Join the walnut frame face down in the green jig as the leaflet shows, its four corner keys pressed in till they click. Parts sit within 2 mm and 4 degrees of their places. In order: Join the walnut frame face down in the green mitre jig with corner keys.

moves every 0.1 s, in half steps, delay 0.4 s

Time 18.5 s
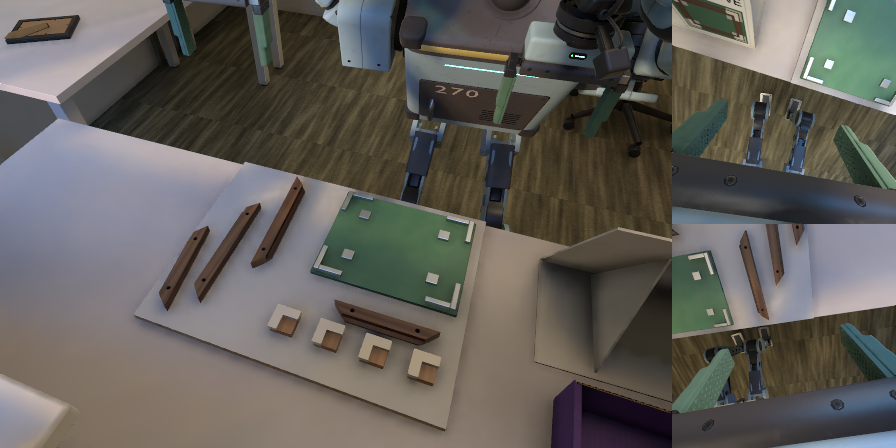C551 R460582395501600500404501528110e456551468 L570598372500600501404500527110e645564369

hold
B500502502
B501507509
B502514518
B503521526
B503527531
B503530536
B503532539
B503533540
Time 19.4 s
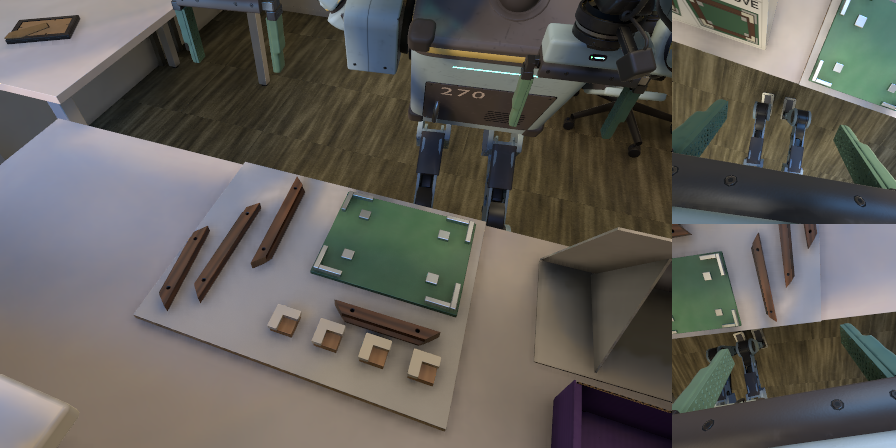C551 R470583387501600500403501523110e461551460 L580598370501600501403500523110e655564370

B503532539
B503529536
B503525530
B502519524
B501513516
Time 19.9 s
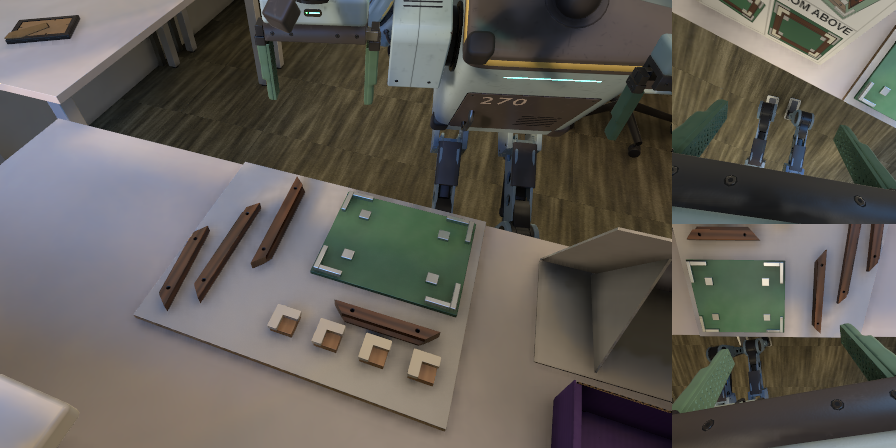C551 R501582366501600501400500508110e482551436 L613598365500600501400500508110e687564376

B501506507
hold
hold
hold
hold
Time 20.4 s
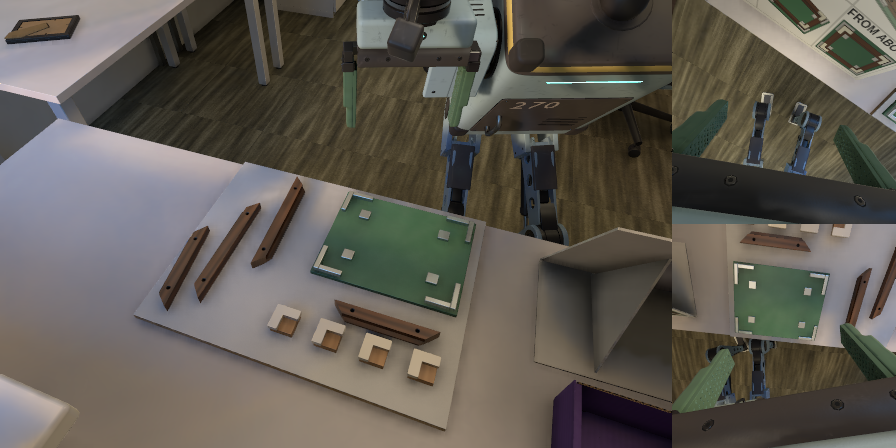C551 R520582356500600501400500500110e495551425 L632598364500600501400500500110e704565381

hold
hold
hold
R485518510500502500460
R467538519500506500460
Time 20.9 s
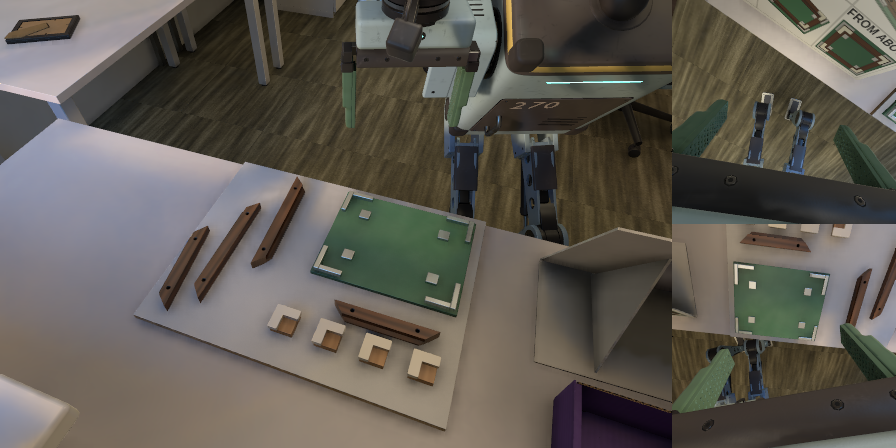C551 R519582356501600501400501501110e494551425 L631598364500600501400500500110e703564381

R449560529500510500460
R438576536500514500460
R431582541500514500471
R432582543500514500500
R431584544500514500500
R434578539501514502500e457592540
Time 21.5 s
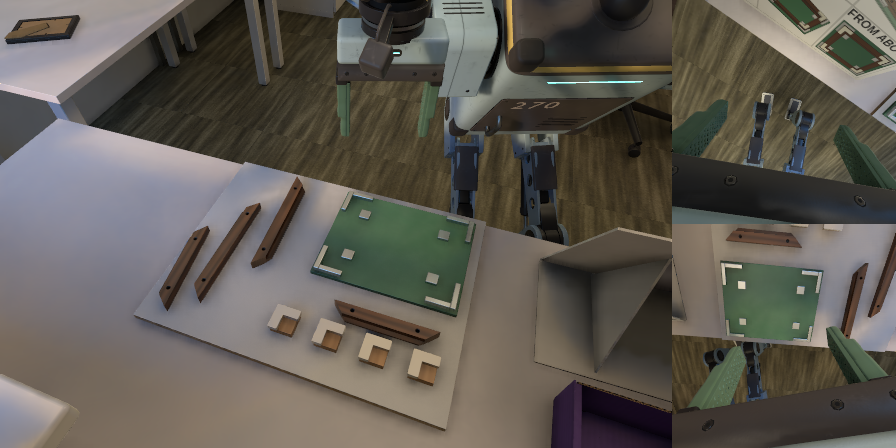C551 R511593361500600501400500506070e484560432 L631598364500600501400500500110e703564381

R457552526e476560525
R482522512500504500500e491528511
R492508506e496512505
R493508504e497512502
R493508504503502501500e497512499
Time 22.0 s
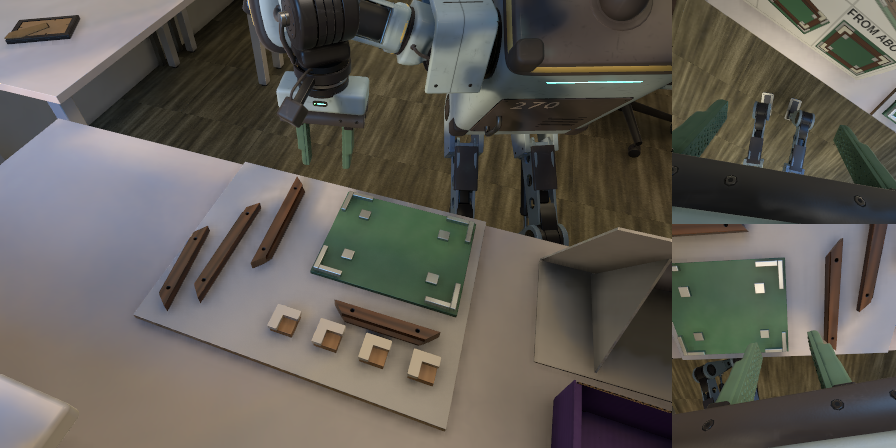C551 R493615372501600500402501519048e472583443 L630598364500600501400500500110e703564381

R493508504e496516498
R493508504500502500500e496518501
R493508504
R493508504
R493510504500502500500
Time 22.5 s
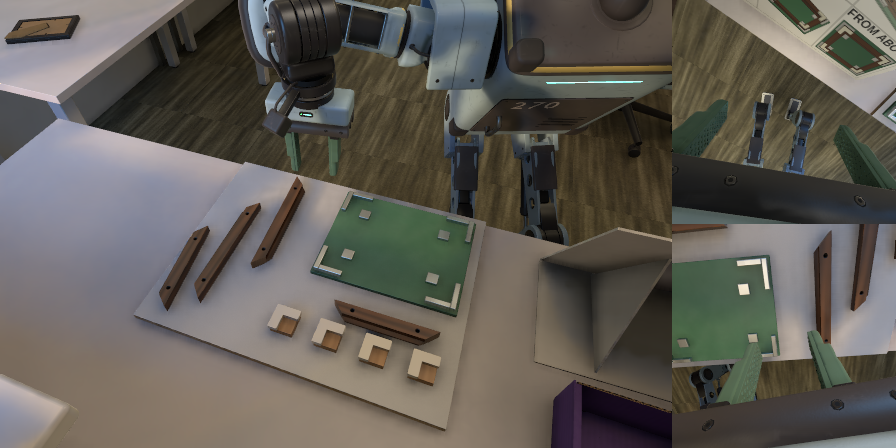C551 R491617374501600501402501521048e471587443 L631598364500600501400500500110e703565381

R493508504
R493508504
R493508504
R492510506500502500500
R493510504
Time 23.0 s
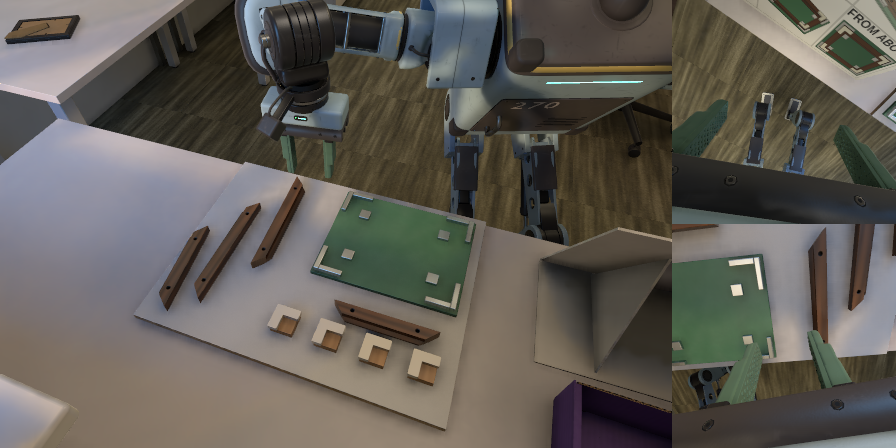C551 R489620375501600500402501522048e469593444 L631598364500600501400500500110e703564381

R493508504
R495506503501502502500e499504506
R494506502e499490510
R492506506e499492513
R488514508500502500500e499492517
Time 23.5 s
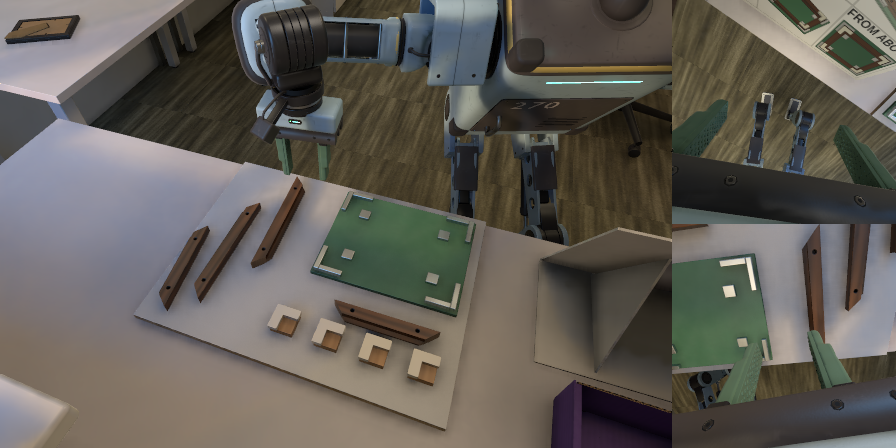C551 R487622376501600500403501523048e468601443 L631598364500600501400500500110e703564381

R474532515500506500500e504458550
R457554526500508500500e511432574
R453566531500510500500
R462574525500508500500
R474576515500504500500
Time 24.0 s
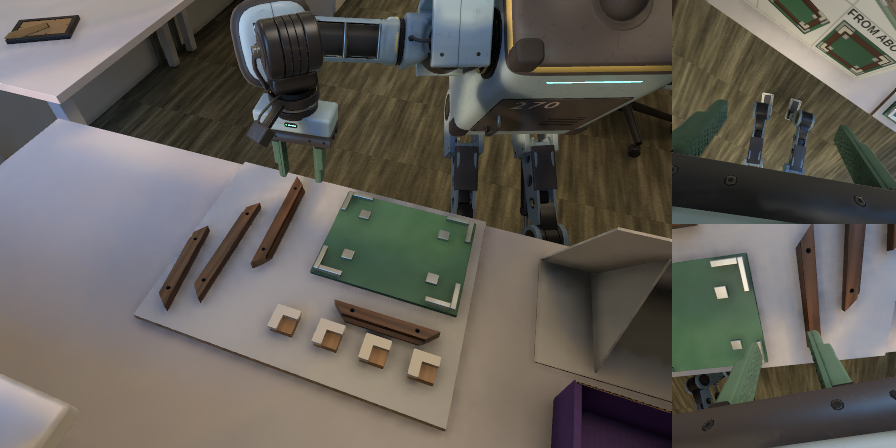C551 R485625377500600500403500524048e469596449 L631598364500600501400500500110e703565381

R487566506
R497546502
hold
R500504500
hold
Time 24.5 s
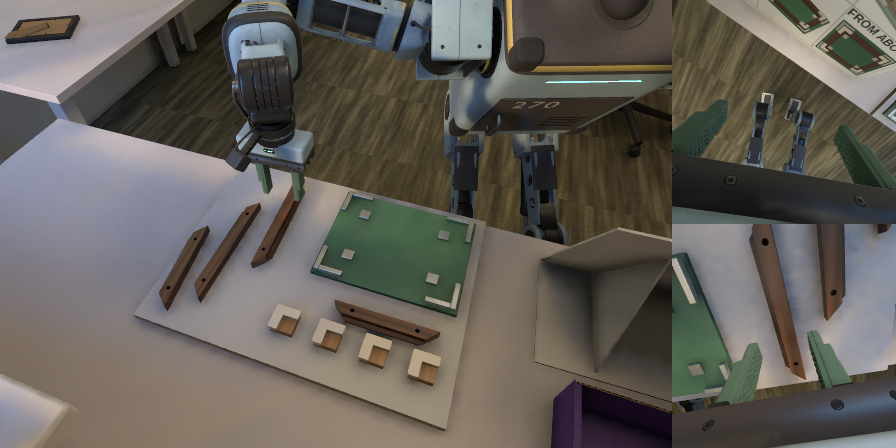C551 R475644383501600501405501531048e471587460 L631598364500600501400500500110e703564381

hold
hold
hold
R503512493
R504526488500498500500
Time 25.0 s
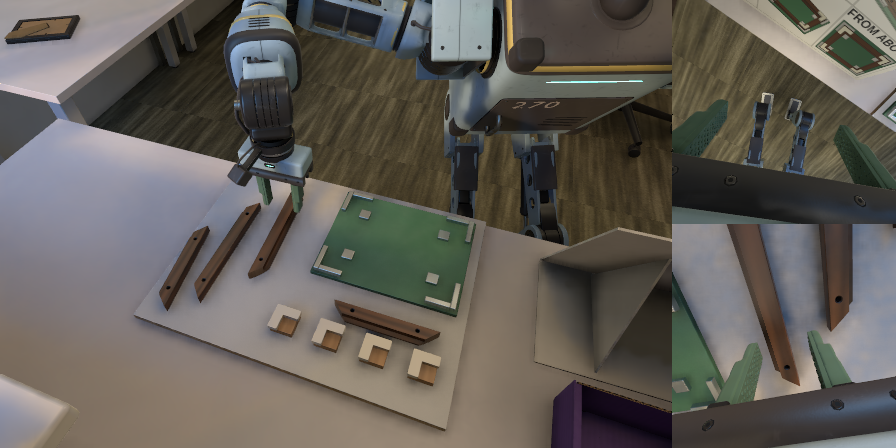C551 R475648383501600500405500531048e471587460 L631598364500600501400500500110e703564381

R501532490
R501530494
R499530498
hold
R494528499504500502500
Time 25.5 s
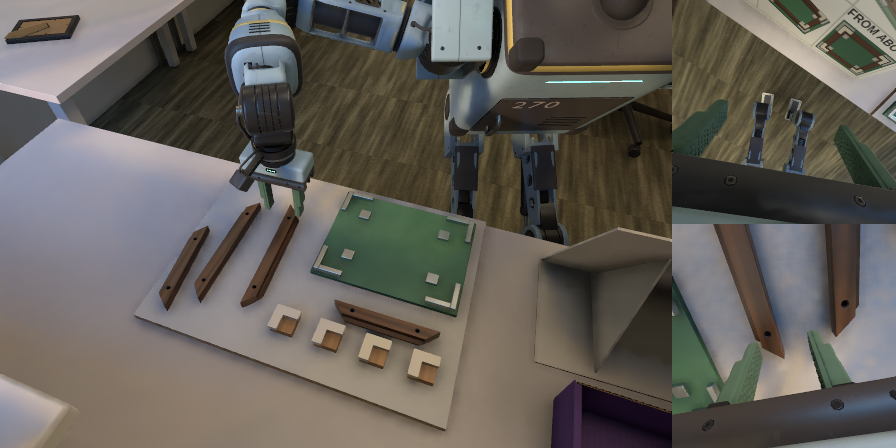C551 R476651382501600500405501530048e471589458 L631598364500600501400500500110e703564381

hold
R494524499
R494506499
R494486492
R495468463
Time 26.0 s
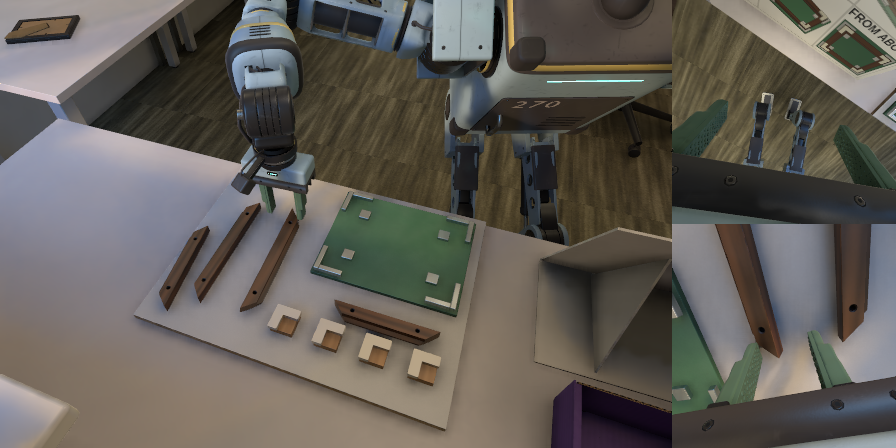C551 R476652381502600499404503529048e471589458 L631598364500600501400500500110e703564381

R495464434502502503500
R492486416502504503500
R490512413502504503500
R492530438
R497534471
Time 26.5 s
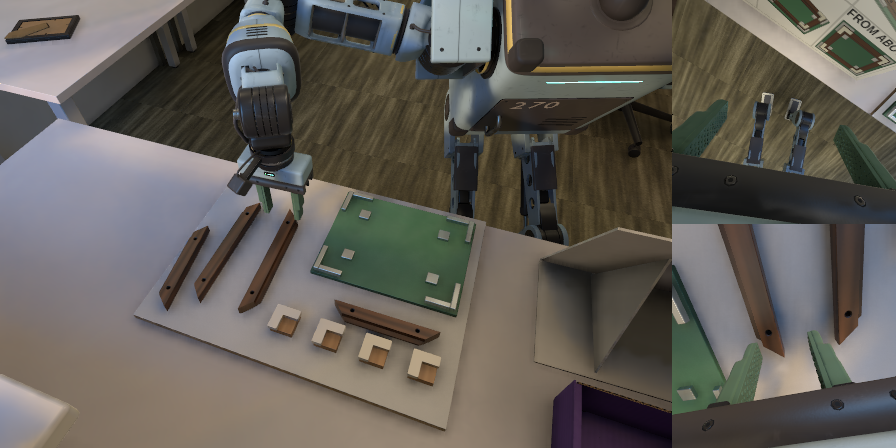C551 R475647376501600500404501529048e469596450 L631598364500600501400500500110e703564381

R499522491
R499508498500500500500
hold
hold
R501510502497498499500
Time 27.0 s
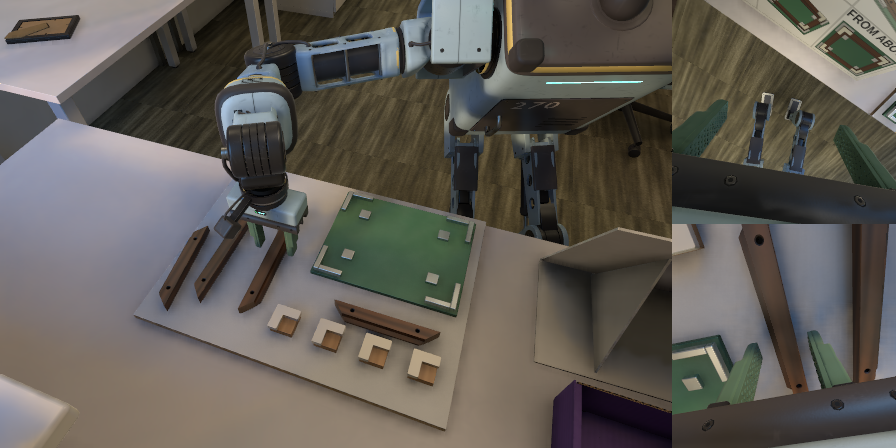C551 R474652360499600501405499531048e469613435 L631598364500600501400500500110e703564381

R501520504496498498500
hold
R500504500
hold
hold
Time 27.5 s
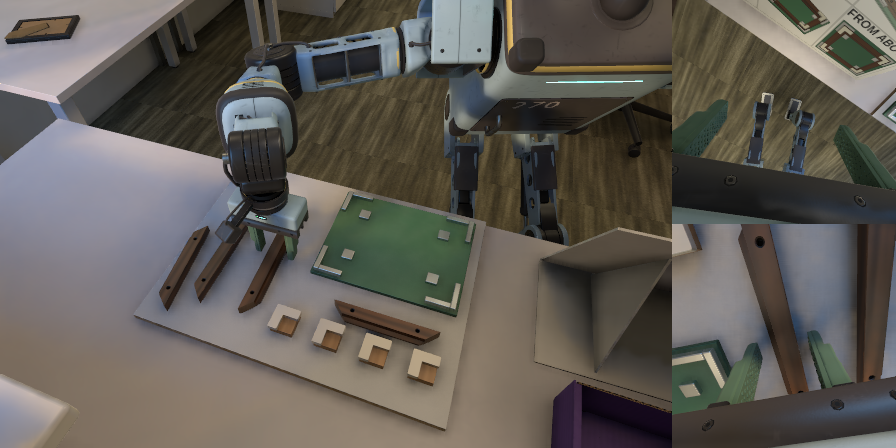C551 R474654360500600500405500531048e469612436 L631598364500600501400500500110e703564381

R500500500500500500460
R500500500500500500460
R500500500500500500460
hold
R500496500
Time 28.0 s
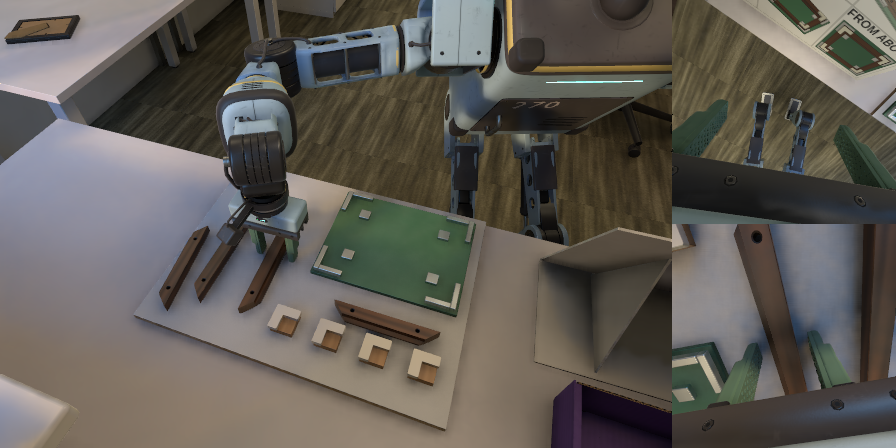C551 R474655360501600500405501531041e469612437 L631598364500600501400500500110e703564381

R500474500
R506450501500502500500
R532440508500522500500
R562446517500546500500
R582468522500562500500
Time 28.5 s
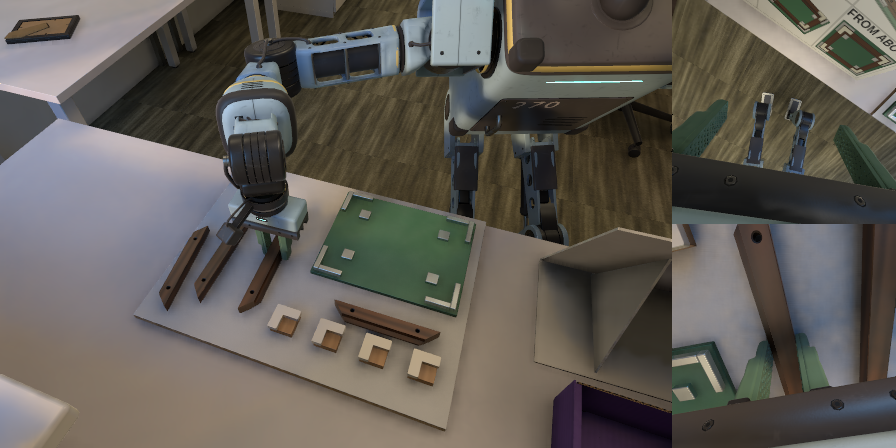C551 R474653360501600500405501531025e469612436 L631598364500600501400500500110e703564381

R593490525500570500500e498494501
R596500525500572500500
R594500526500570500500
R593502525502570499500e507514471
R595502524500570500500e506508470
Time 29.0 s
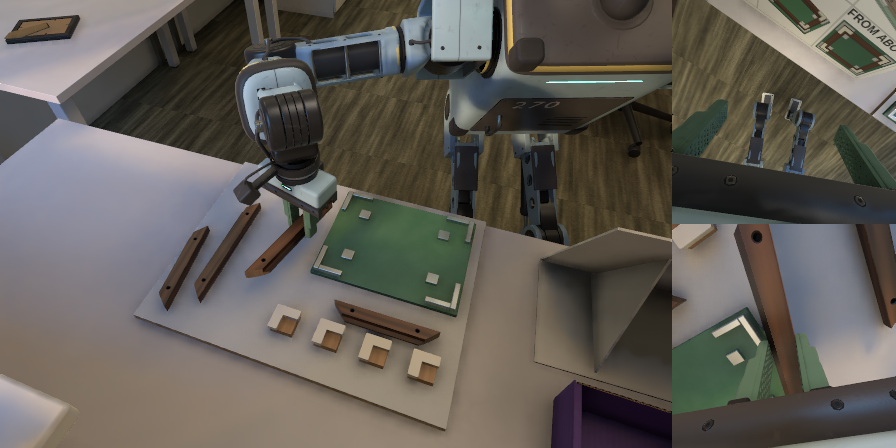C551 R491642365499600500427500568025e469611435 L631598364500600501400500500110e703565381

R596502525500572500500e509500463
R596502525500572500500e508502458
R595506524499570498500e516498448
R584512521499562498500e517492453
R559528516500544500500e508492473
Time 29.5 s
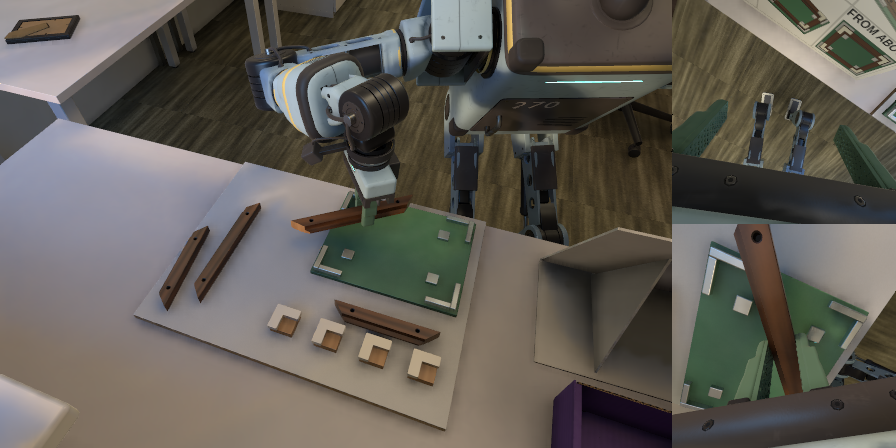C551 R516642372498600501486499599025e471613428 L631598364500600501400500500110e703564381

R532536508500524500500
R512524504500510500500
hold
R500500500
hold
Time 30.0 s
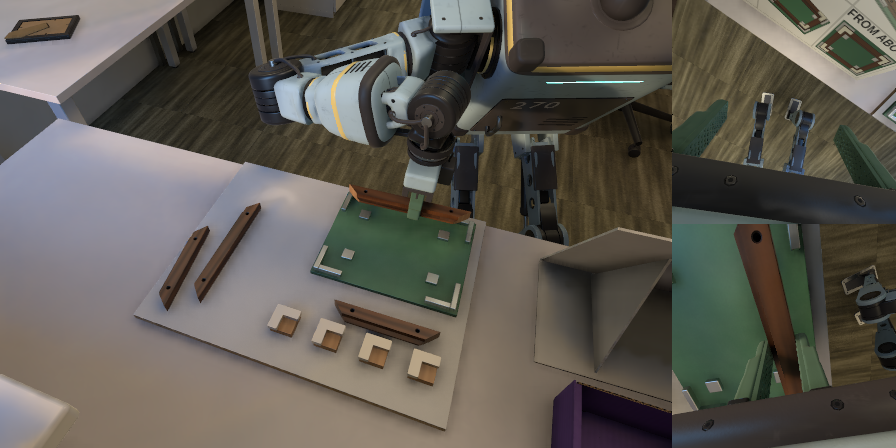C551 R535647377497600501533500594025e474612418 L631598364500600501400500500110e703564381

R498502501
R496510505
R496514508
R499510503
R504504499499502498500
R503502498498502494500
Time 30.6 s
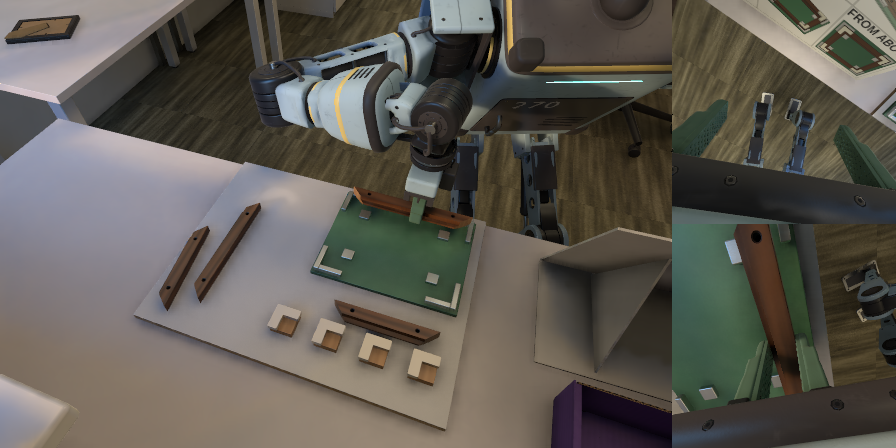C551 R535649378497600501534500594025e474613419 L631598364500600501400500500110e703564381

R502502499498500494500
R502502503498500497500
R502502506499500498500
R502504503
R501506502
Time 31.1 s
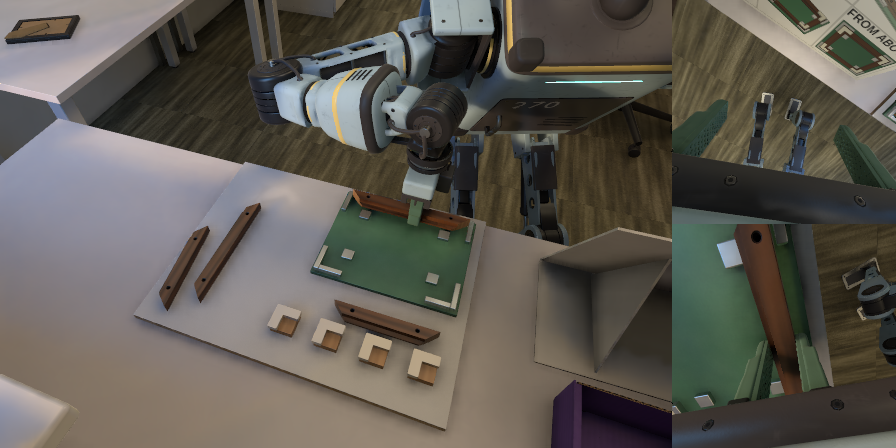C551 R535651378500600500534500594025e473613421 L631598364500600501400500500110e703564381

R500510500
R499510498
hold
hold
hold
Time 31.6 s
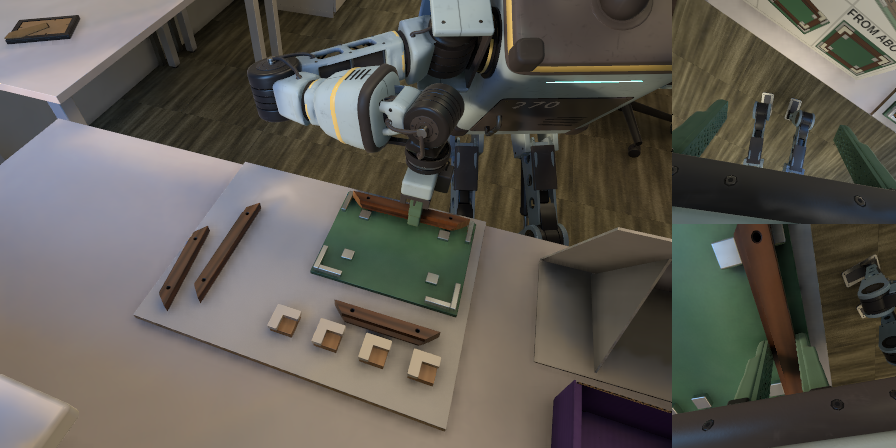C551 R535652379501600500534500594025e472613423 L631598364500600501400500500110e703564381

hold
R499502498499500498523
hold
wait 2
R500492500
R500466500
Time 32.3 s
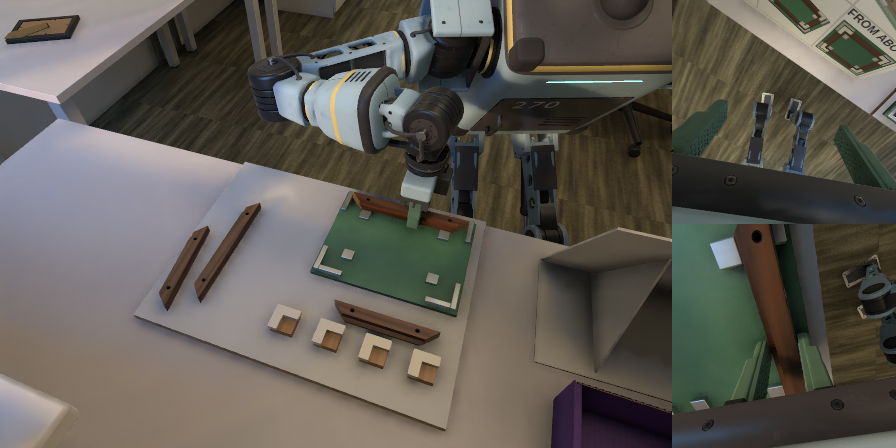C551 R535653379501600500534500594043e472613423 L631598364500600501400500500110e703564381

R486446497500492500500
R448450494500470500500
R410466490500450500500
R390484489500442500500
R386494487498438501500
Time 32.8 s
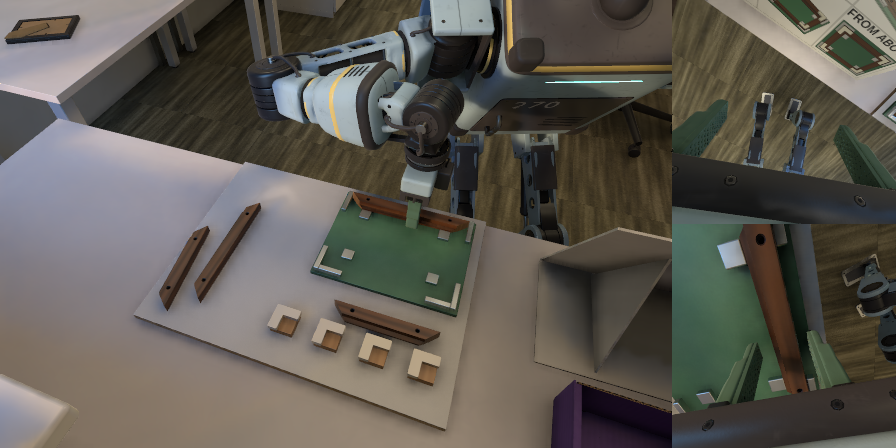C551 R534646378501600500532500595048e472611422 L631598364500600501400500500110e703564381

R386500487499438503500
R386500487499438503500
R386500487499436503500
R380500486499434503500
R380500486500434500500
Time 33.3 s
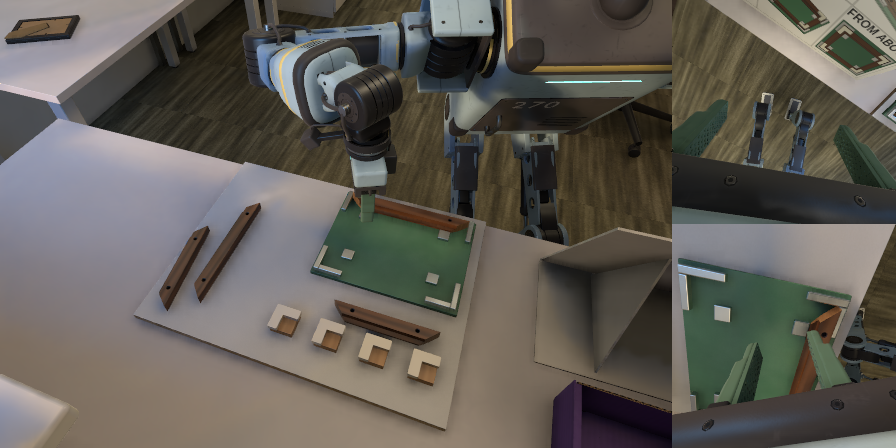C551 R505642375501600500480500598048e468605441 L631598364500600501400500500110e703564381

R377500485500432500500
R377504485499432503500
R380506486499432503500
R409520489499446503500
R447538492499468503500
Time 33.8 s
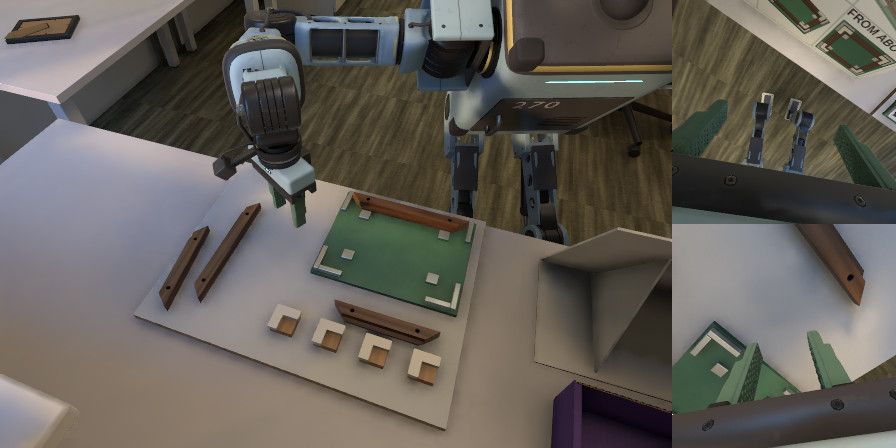C551 R472642371502600500427502568048e468603447 L631598364500600501400500500110e703564381

R478532495499486503500
R493514497
hold
hold
R503514493
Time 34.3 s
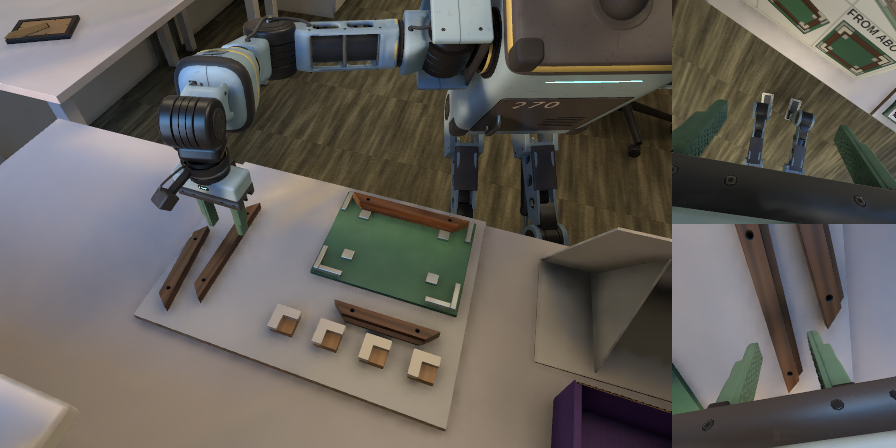C551 R452648368501600500406501534048e468605443 L631598364500600501400500500110e703564381

R505526489
R505532489
R501530494
R500518500
hold
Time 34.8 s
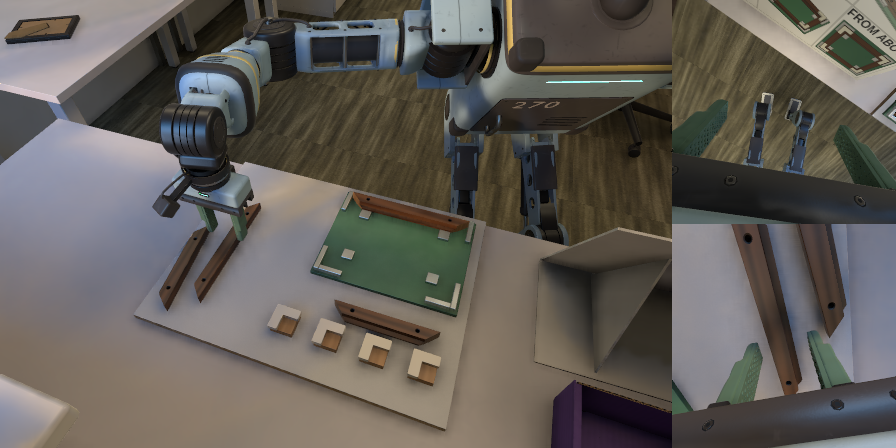C551 R452651367501600500406501534048e468605442 L631598364500600501400500500110e703564381

hold
hold
R500500500500500500460
R500500500500500500460
R500500500500500500461
hold
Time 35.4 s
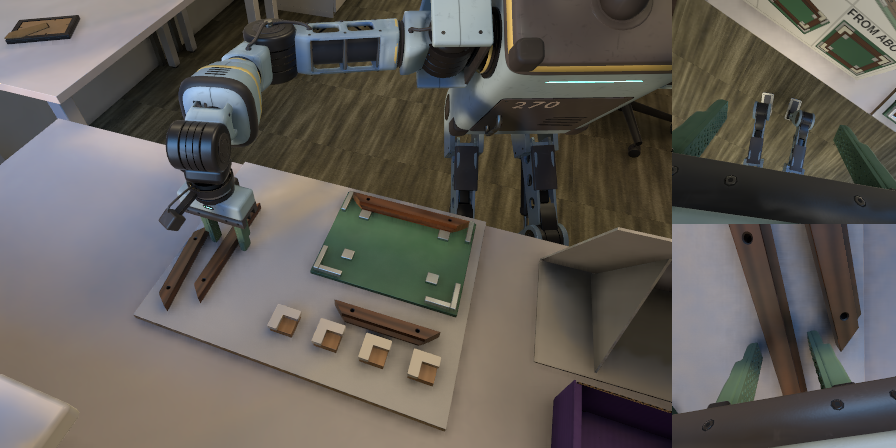C551 R452655366501600500406501534048e468606442 L631598364500600501400500500110e703564381

hold
hold
R500486500
R502462499
R516446494500510500500
R542442487502526499500
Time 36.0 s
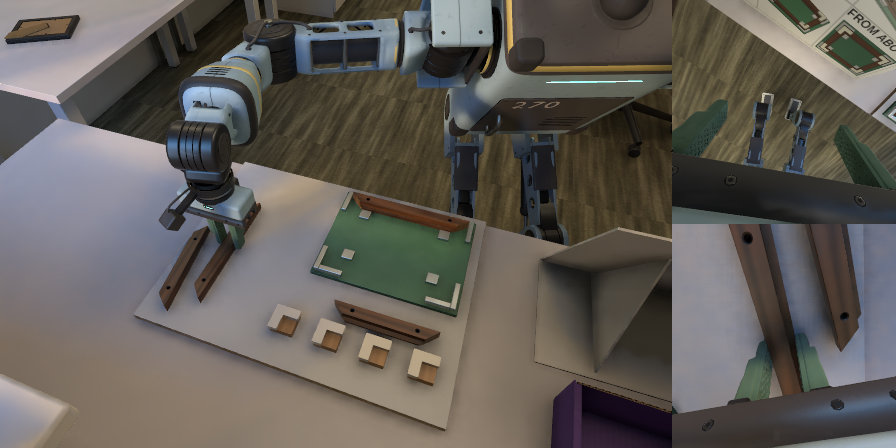C551 R452655366501600500406501534025e468606442 L631598364500600501400500500110e703564381

R571454477501544502500
R594480469501560502500
R608496464500570500500
R613502464500572500500
R613502464500572500500
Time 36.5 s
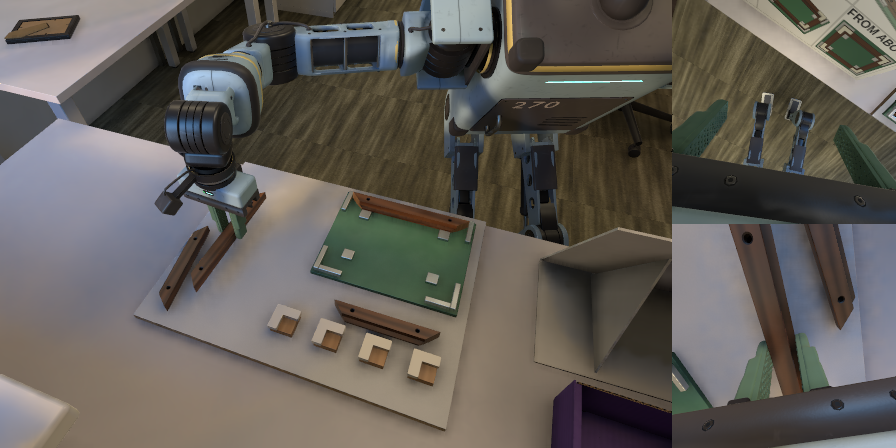C551 R459643364500600500411501546025e469607438 L631598364500600501400500500110e703564381

R613500464500574500500e517518438
R613500464498574501500
R611500465498572501500e527510429
R609504466500572500500e528494434
R607506465498570501500e531482434
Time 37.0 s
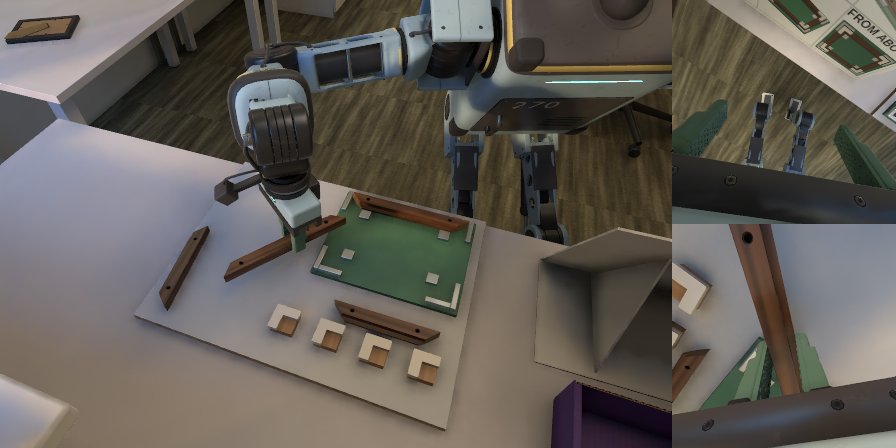C551 R488642355499600501458499591025e472612424 L631598364500600501400500500110e703564381

R585516473498556501500e524484453
R551534483497534499500e513496477
R522534493499516498500
hold
R500502500
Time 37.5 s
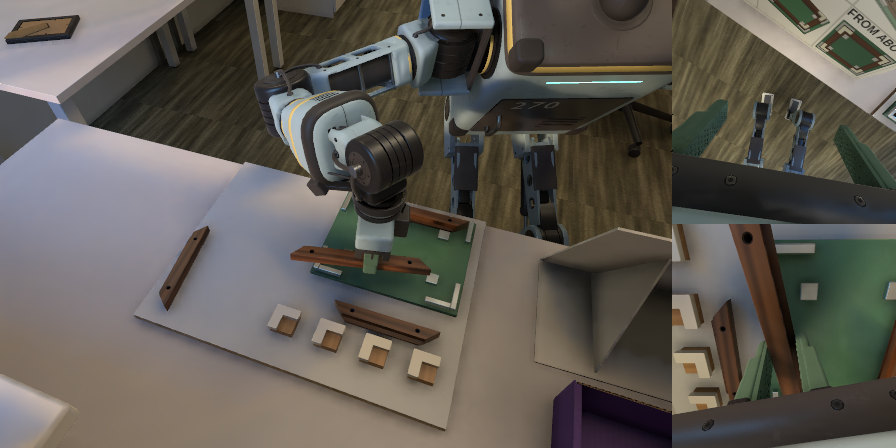C551 R518643346497600501523499597025e480611406 L631598364500600501400500500110e703564381

hold
hold
R499510506
R500516507
R503512505
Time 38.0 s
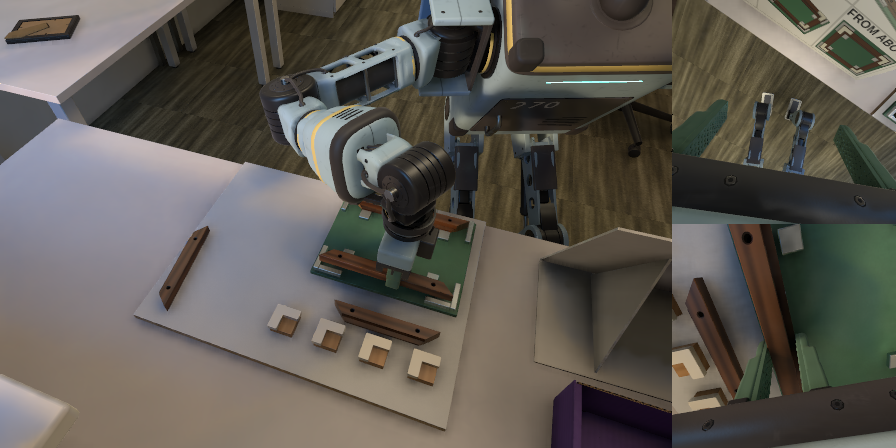C551 R523648344498600501534500594025e480612405 L631598364500600501400500500110e703564381

R506506501
R503504498498500497500
R501502497498500494500
R498502497
R497502495499500498500
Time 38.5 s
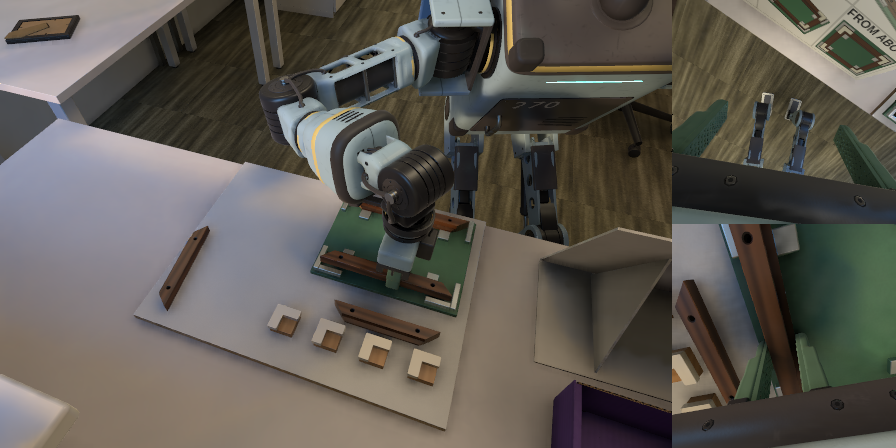C551 R523651346498600501534500594025e480613406 L631598364500600501400500500110e703564381

R498504497
R498506497
R499510498
R498510501
hold
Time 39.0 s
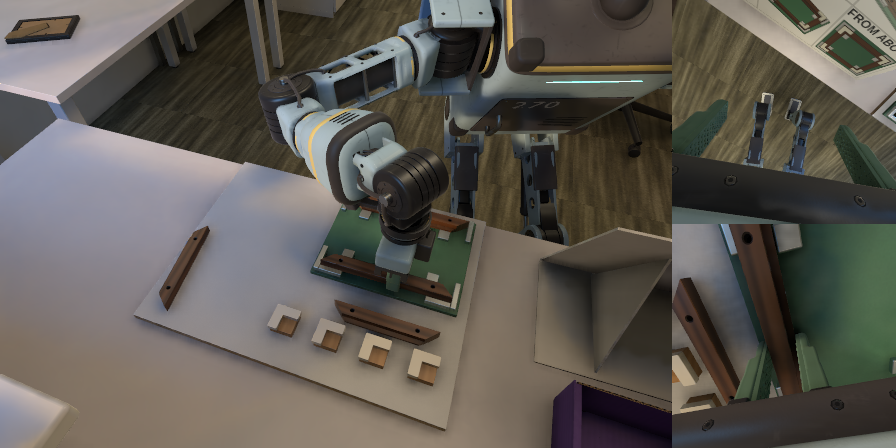C551 R523651345501600500533499594025e479613407 L631598364500600501400500500110e703564381

hold
R500504500
hold
R500504500499500498510
R498504501499500498509
hold
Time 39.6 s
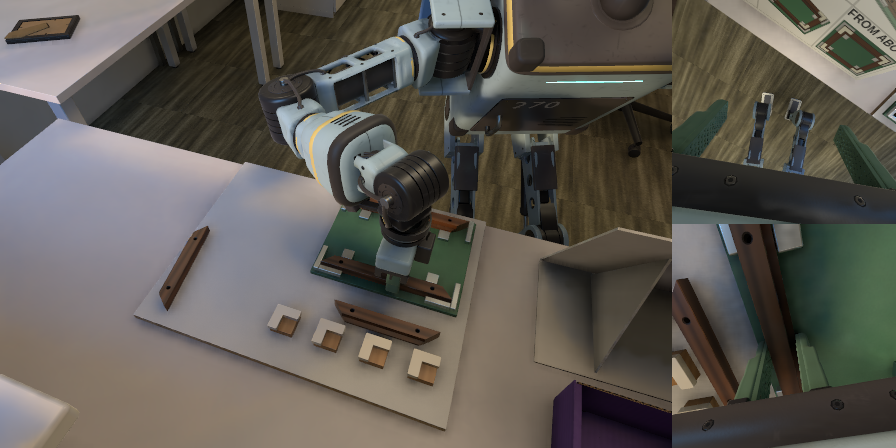C551 R523653345500600500534500594025e479613407 L631598364500600501400500500110e703564381

hold
R502496499
R502478499
R499458496
R492450474
R483454449
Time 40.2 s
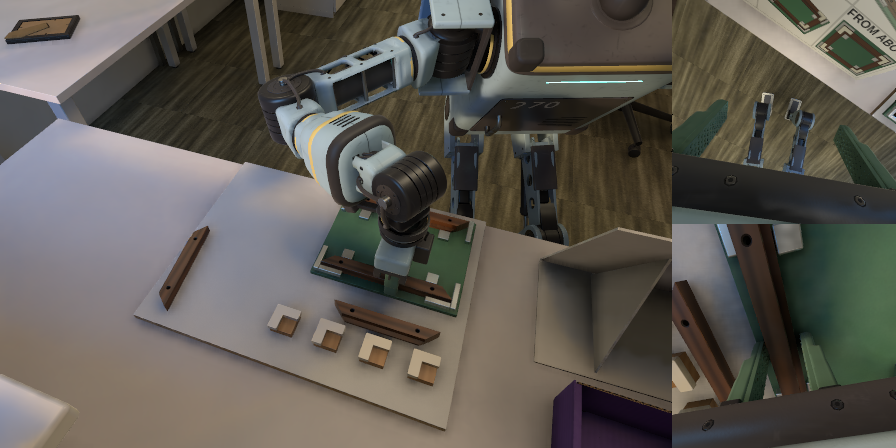C551 R523653345500600500534500594034e479613408 L631598364500600501400500500110e703564381

R476478427
R474504421500498500500e532494455
R481524443e522498471
R490534471
R495524489
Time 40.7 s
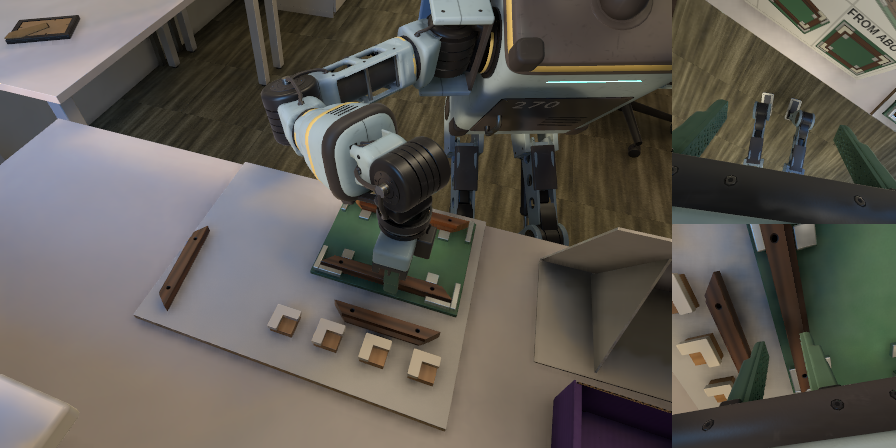C551 R521642337501600500534500594034e484611400 L631598364500600501400500500110e703564381

hold
R500502500500500500500
hold
R501504502500500500493
R503518501
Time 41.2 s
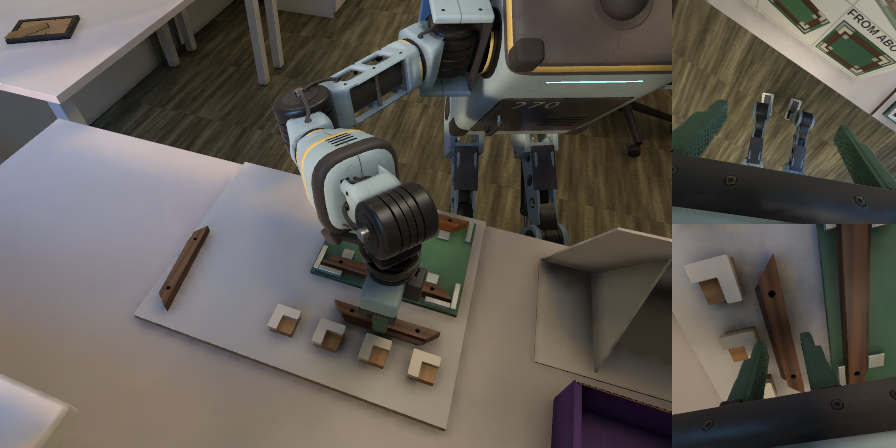C551 R517648327501600500533500595034e487611396 L631598364500600501400500500110e703564381

R503532498501502502500
R502524499
hold
R500500500
hold
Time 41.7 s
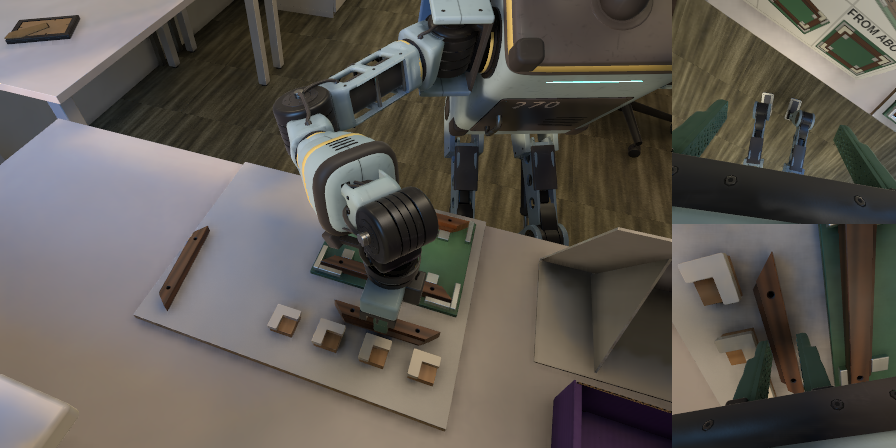C551 R518651327501600500533499594027e487613396 L631598364500600501400500500110e703564381

hold
hold
R500500500500500500473
hold
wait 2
R500484500
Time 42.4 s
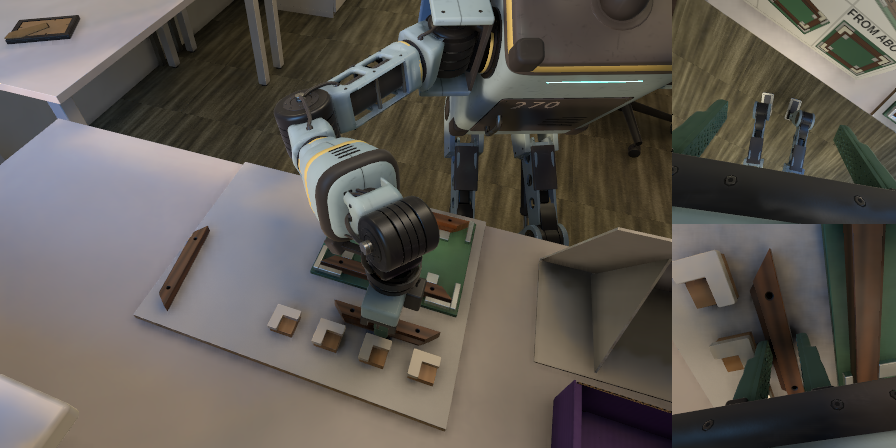C551 R518653326500600500533499594021e487613396 L631598364500600501400500500110e703564381

R500456500
R495440518499482498500
R483444550500450500500
R473462578500424500500
R468482593500410500500
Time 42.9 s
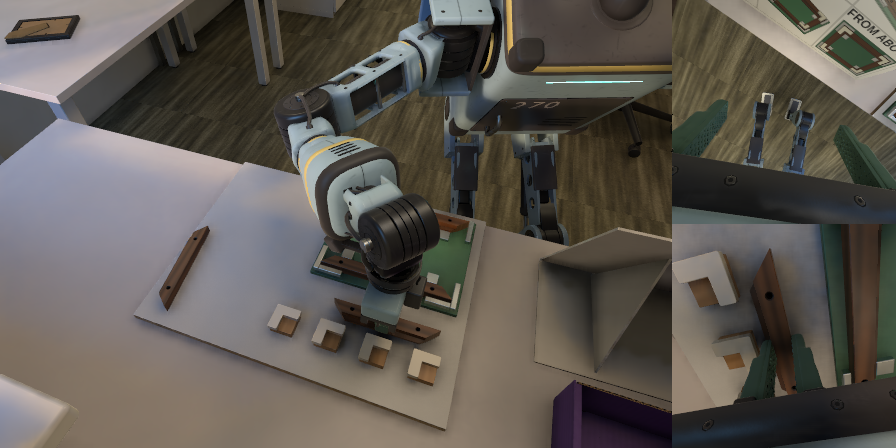C551 R518648326500600500533500594018e487612395 L631598364500600501400500500110e703564381

R467496599502404499500e450490591
R465500600502400499500
R465500600500400500500
R466502601501402502500
R473510585503416501500
